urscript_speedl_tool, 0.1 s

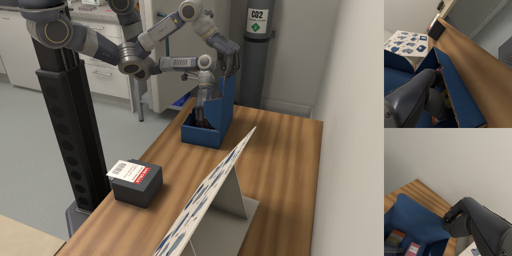R 123 423 980, 8 100 -3, 94 -8 -33, 0, tips 15 39 124, 22 51 126, 5 52 124, -13 52 122, -28 49 109. L 50 690 1087, 20 98 -8, 33 1 95, 71, tips 14 -5 124, 19 -91 124, 4 -92 125, -13 -93 121, -27 -93 108. Base. Camera 1507, 0 56 83, 100 1 0

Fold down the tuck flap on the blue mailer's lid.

speedl(in_tool([-0.002, -0.043, -0.001, -0.69, -0.01, -0.01]), a=5) # right
rq_move(255) # right
set_thumb([0.000, 0.000, 0.000]) # right
set_index([0.000, 0.000, 0.000]) # right
set_middle([0.000, 0.000, 0.000]) # right
set_ring([0.000, 0.000, 0.000]) # right
set_little([0.000, 0.000, 0.000]) # right
speedl(in_tool([0.003, -0.002, -0.003, 0.00, 0.00, 0.00]), a=5) # left
rq_move(58) # left
set_thumb([0.000, 0.000, 0.000]) # left
set_index([0.000, 0.000, 0.000]) # left
set_middle([0.000, 0.000, 0.000]) # left
set_ring([0.000, 0.000, 0.000]) # left
set_little([0.000, 0.000, 0.000]) # left
set_base([0.000, 0.000, 0.00])
